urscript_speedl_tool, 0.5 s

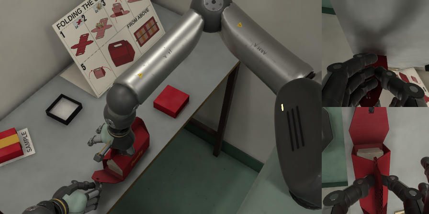R -128 970 594, -12 98 16, -87 -19 46, 0, tips 0 -8 142, 23 78 145, 0 7 145, -23 79 145. L -197 1023 501, 41 61 68, -86 0 52, 0, tips 0 7 145, 23 -6 146, 0 -7 147, -23 -2 146. Base. Camera 1089, 0 79 61, 100 0 0

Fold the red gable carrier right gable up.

speedl(in_tool([0.002, -0.003, 0.020, 0.01, 0.05, 0.01]), a=5) # right
rq_move(255) # right
set_thumb([0.000, 0.000, 0.000]) # right
set_index([0.000, 0.000, 0.000]) # right
set_middle([0.000, 0.000, 0.000]) # right
set_ring([0.000, 0.000, 0.000]) # right
speedl(in_tool([-0.036, 0.000, 0.048, 0.00, 0.00, 0.00]), a=5) # left
rq_move(255) # left
set_thumb([0.000, 0.000, 0.000]) # left
set_index([0.000, 0.000, 0.000]) # left
set_middle([0.000, 0.000, 0.000]) # left
set_ring([0.000, 0.000, 0.000]) # left
set_base([0.000, 0.000, 0.000])
